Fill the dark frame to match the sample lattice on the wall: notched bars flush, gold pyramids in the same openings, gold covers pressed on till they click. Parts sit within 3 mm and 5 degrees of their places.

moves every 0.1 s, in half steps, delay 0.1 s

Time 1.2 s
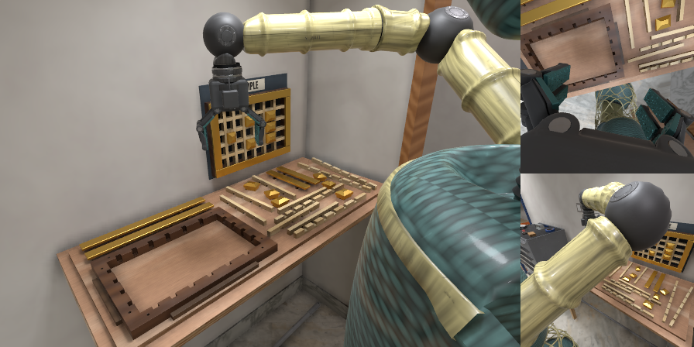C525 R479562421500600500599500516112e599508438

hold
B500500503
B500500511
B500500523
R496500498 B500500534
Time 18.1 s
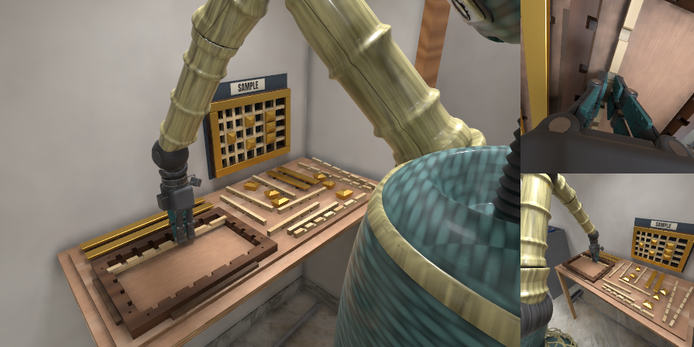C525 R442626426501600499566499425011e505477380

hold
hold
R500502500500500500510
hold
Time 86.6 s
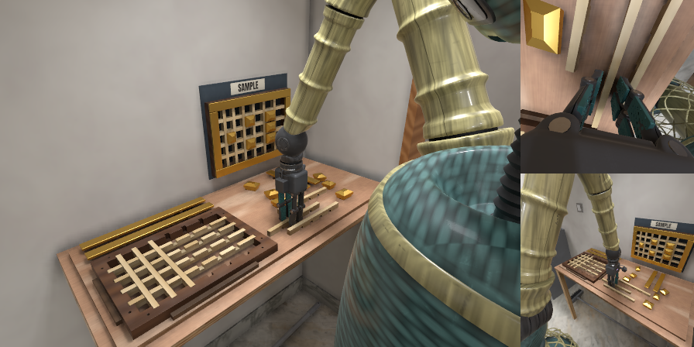C525 R517626448501600500569499427026e559462413

R500498498
hold
hold
R500488500
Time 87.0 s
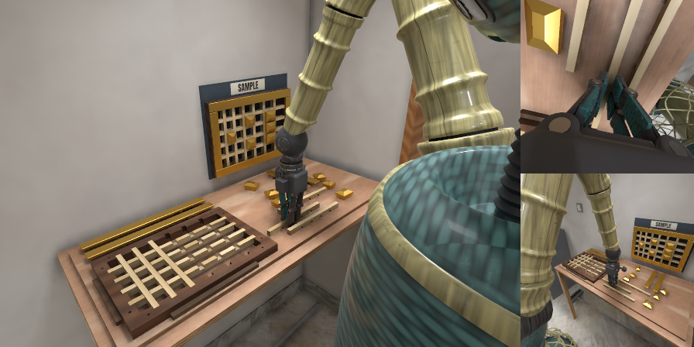C525 R517626448501600500569500427011e559461412

R500476498
R500462498
R494454496500496500500
R472452482500482500500e532486478
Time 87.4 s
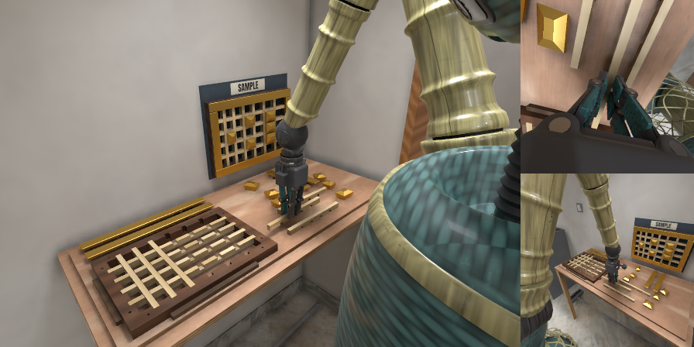C525 R516619447501600500569500428011e564458407

R447460465500466500500
R423478449498448498500
R405494439498436500500
R397500434498432500500e464516523
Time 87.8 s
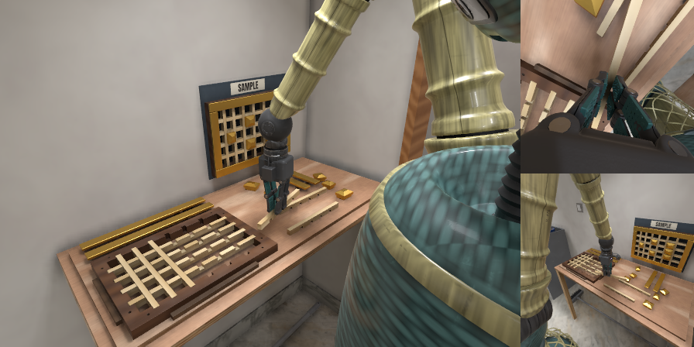C525 R503613439502600500588499452011e565457404

R397500434498432502500e462520527
R399500434498432502500e458522529
R397500432498432502500e454524531
R399502434498432502500e448528531
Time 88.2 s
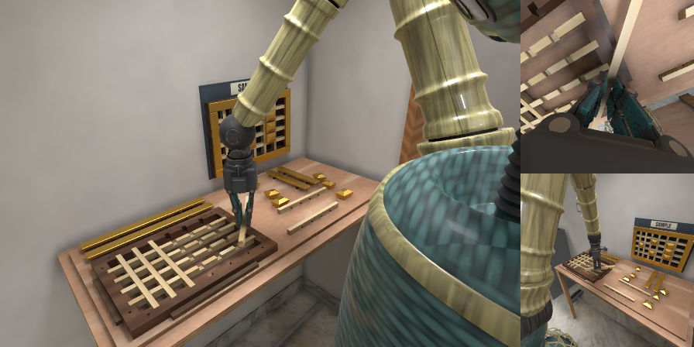C525 R481613425502600501600498502011e555461408

R399502434498432502500e444532529
R403502435498436502500e444534527
R413502443498442502500e446534525
R433510457498454502500e450532521
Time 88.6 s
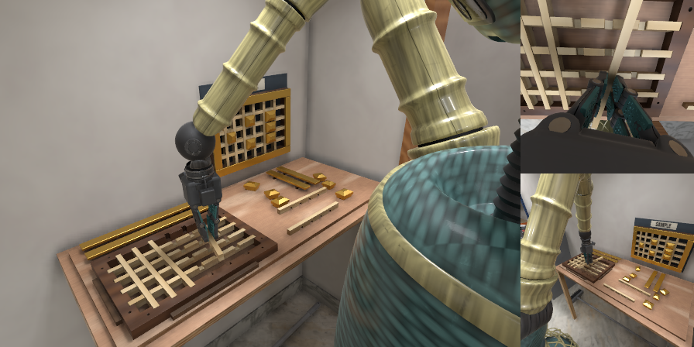C525 R457613409502600501584498554011e539469415

R456520471500470502500e458526515
R478524484500484502500e470520508
R492520494
R498514498
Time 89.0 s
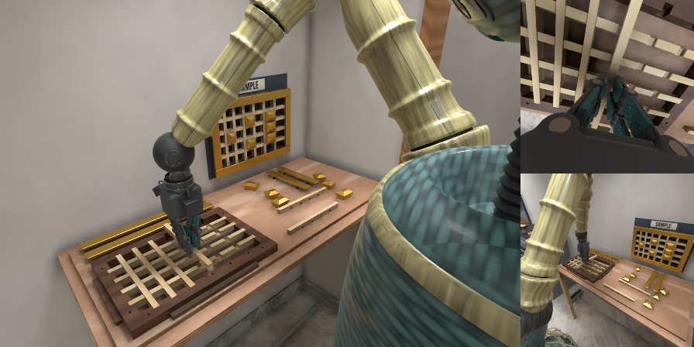C525 R451618405501600501575499566011e533472416

R500508500500500500500
hold
hold
hold
R500502500498500502500
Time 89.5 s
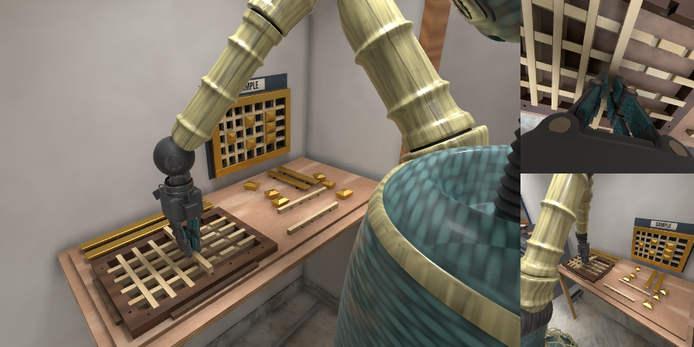C525 R451619405501600501575499566011e532473417

R500504502496500504500
R500506502
R500506502
R500506500
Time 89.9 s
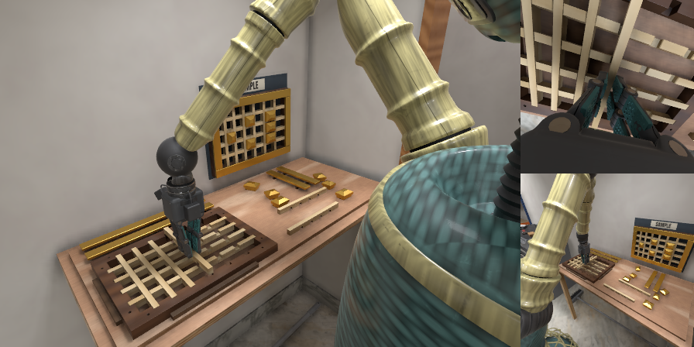C525 R450620406499600499575501566011e532474419

R500506500
R502510500
R502514500498500500500
R500514500
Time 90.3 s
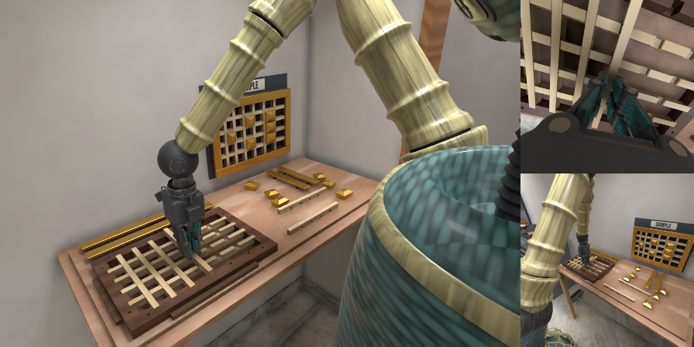C525 R451622405498600499575502567011e531475418

R500512502
hold
hold
hold
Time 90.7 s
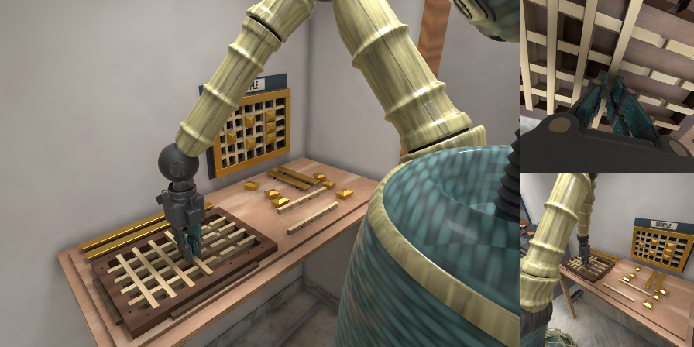C525 R450624405499600498575502567011e530476419

R500502500500500500510
hold
R502502500
hold
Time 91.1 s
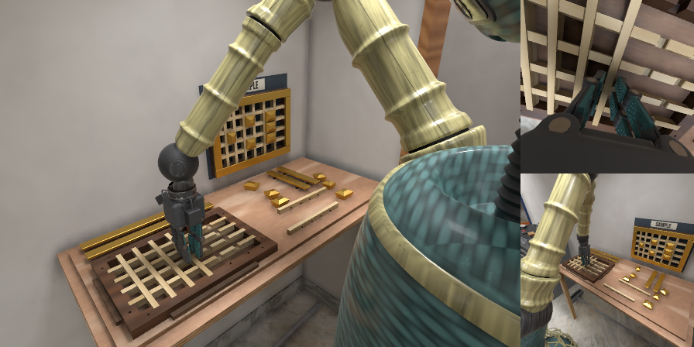C525 R450623405499600498575502567021e530476419

hold
hold
R500490498
R504478502500502500500
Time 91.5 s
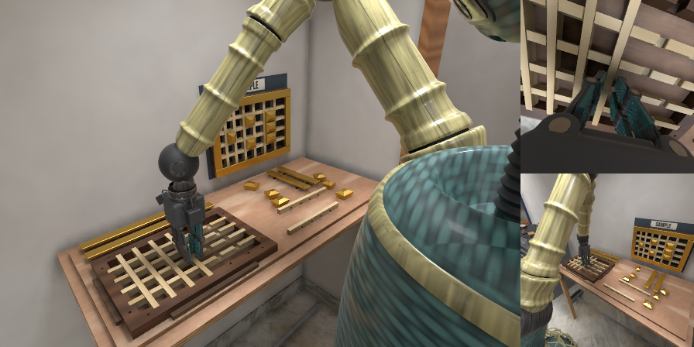C525 R451623405499600498575502567021e531475419

R526468514500514500500
R550466525500528498505
R577478539500544498500e564466487
R597494551500554498500e566466485
